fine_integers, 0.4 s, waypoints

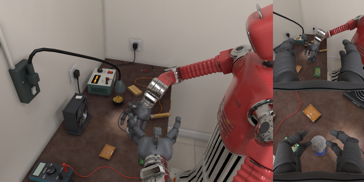R 524 80 841, 42 32 -85, 61 -79 0, 62, tips 18 -39 147, 18 39 146, -18 30 147, -18 -30 147. L 414 255 1090, 14 -99 -10, -99 -14 1, 126, tips 18 74 147, 18 -74 147, -18 -74 147, -18 74 147. Camera 411 706 1553, 12 -78 -61, -98 -19 6
52354,8033,84072,-27085,-9305,-7705,6215,1842,-3902,14662,1842,3912,14643,-1842,2960,14736,-1842,-2987,14721,41414,25523,109041,13959,-11998,12489,12610,1842,7401,14657,1842,-7409,14653,-1842,-7409,14653,-1842,7409,14653

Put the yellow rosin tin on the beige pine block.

51823,-6832,83380,-27586,-8399,-7818,6260,1842,-3922,14704,1842,3948,14684,-1842,1214,14259,-1842,-1298,14258,41414,25499,109046,13967,-12009,12495,12610,1842,7402,14656,1842,-7410,14652,-1842,-7410,14652,-1842,7410,14652
